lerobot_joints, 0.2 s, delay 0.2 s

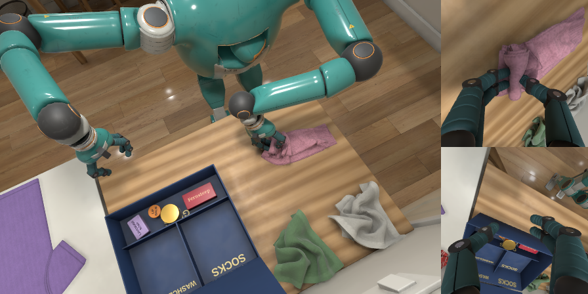R joints 101 121 -68 115 111 -91 -105, 370 -461 190, 0 1 -100, -58 82 1, 52, tips 0 -35 145, 12 34 147, -12 34 147. L joints 116 24 -87 102 -101 101 158, 430 -12 30, 25 34 -91, 52 74 42, 15, tips 0 16 146, 12 -15 146, -12 -16 146. Torso joints 385. Base. Camera 719 -216 852, -39 5 -92, 34 94 -9
{"right_j1.pos": 101.2, "right_j2.pos": 120.9, "right_j3.pos": -68.2, "right_j4.pos": 114.9, "right_j5.pos": 111.5, "right_j6.pos": -90.7, "right_j7.pos": -104.6, "right_grip.pos": 41, "right_thumb_x.pos": 0.0, "right_thumb_y.pos": -35.2, "right_thumb_z.pos": 145.4, "right_index_x.pos": 11.5, "right_index_y.pos": 34.0, "right_index_z.pos": 146.5, "right_middle_x.pos": -11.5, "right_middle_y.pos": 34.2, "right_middle_z.pos": 146.6, "left_j1.pos": 116.1, "left_j2.pos": 23.8, "left_j3.pos": -86.6, "left_j4.pos": 101.6, "left_j5.pos": -101.5, "left_j6.pos": 100.9, "left_j7.pos": 157.8, "left_grip.pos": 12, "left_thumb_x.pos": 0.0, "left_thumb_y.pos": 16.3, "left_thumb_z.pos": 145.7, "left_index_x.pos": 11.5, "left_index_y.pos": -15.3, "left_index_z.pos": 146.5, "left_middle_x.pos": -11.5, "left_middle_y.pos": -15.7, "left_middle_z.pos": 146.1, "t1.pos": 384.7, "forward.pos": 0.0, "left.pos": 0.0, "turn_left.pos": 0.0}

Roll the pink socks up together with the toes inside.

{"right_j1.pos": 101.2, "right_j2.pos": 120.8, "right_j3.pos": -68.2, "right_j4.pos": 114.9, "right_j5.pos": 111.5, "right_j6.pos": -90.7, "right_j7.pos": -104.6, "right_grip.pos": 41, "right_thumb_x.pos": 0.0, "right_thumb_y.pos": -34.9, "right_thumb_z.pos": 145.3, "right_index_x.pos": 11.5, "right_index_y.pos": 33.8, "right_index_z.pos": 146.5, "right_middle_x.pos": -11.5, "right_middle_y.pos": 34.4, "right_middle_z.pos": 146.5, "left_j1.pos": 119.1, "left_j2.pos": 21.6, "left_j3.pos": -90.5, "left_j4.pos": 100.3, "left_j5.pos": -100.5, "left_j6.pos": 101.0, "left_j7.pos": 159.5, "left_grip.pos": 0, "left_thumb_x.pos": 0.0, "left_thumb_y.pos": 7.7, "left_thumb_z.pos": 146.1, "left_index_x.pos": 11.5, "left_index_y.pos": -7.8, "left_index_z.pos": 146.8, "left_middle_x.pos": -11.5, "left_middle_y.pos": -8.2, "left_middle_z.pos": 146.8, "t1.pos": 384.4, "forward.pos": 0.0, "left.pos": 0.0, "turn_left.pos": 0.0}
